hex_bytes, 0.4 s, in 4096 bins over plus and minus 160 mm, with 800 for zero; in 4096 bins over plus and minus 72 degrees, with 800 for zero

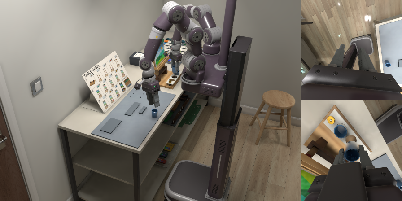R 189 1185 2225, 0 100 1, 59 1 -81, 40. L 19 952 1391, 19 96 -19, -57 27 78, 40. Base. Camera 2112, 0 56 83, 100 0 0

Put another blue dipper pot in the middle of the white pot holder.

8087F190A8008008009798037FB802800800800930800800800
